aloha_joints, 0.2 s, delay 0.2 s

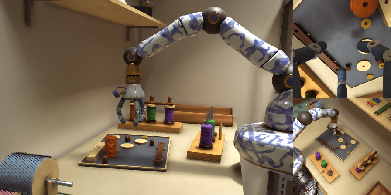R joints 3 47 10 75 -8 59 64, 618 28 927, -2 1 -100, 55 -83 -1, 60, tips 0 -38 146, 33 19 146, -33 19 147. Torso joints 552. Base. Camera 258 1121 1189, 27 -95 -14, -96 -27 2
[0.055, 0.816, 0.169, 1.318, -0.136, 1.036, 1.120, 0.42, 0.000, -0.038, 0.146, 0.033, 0.019, 0.146, -0.033, 0.019, 0.147, 0.552, 0.000, 0.000, 0.000]

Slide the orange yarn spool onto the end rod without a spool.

[-0.049, 1.068, 0.163, 0.896, -0.147, 1.183, 1.221, 0.42, 0.000, -0.038, 0.146, 0.032, 0.019, 0.146, -0.034, 0.019, 0.147, 0.553, 0.000, 0.000, 0.000]
